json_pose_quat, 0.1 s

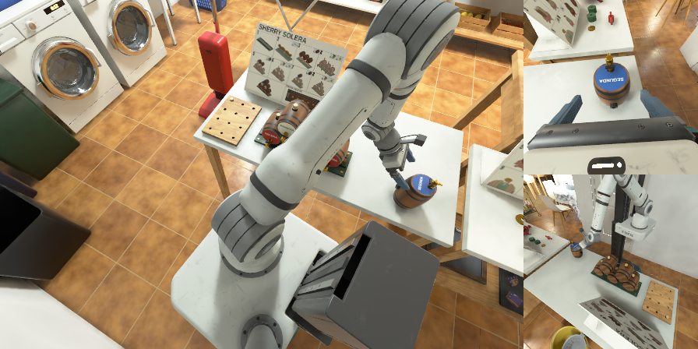R -222 -503 152, -74 -12 -67, -15 99 -1, 108. Base. Head -55 61. Camera -39 96 833, 28 -40 -87, -82 -57 0
{"arm": {"position": [-0.222, -0.503, 0.152], "rotation": [0.407, 0.067, -0.910, 0.036], "gripper": 0.108}, "base": [0.000, 0.000, 0.000], "head": [-0.960, 1.064]}

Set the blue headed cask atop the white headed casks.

{"arm": {"position": [-0.224, -0.503, 0.148]}}
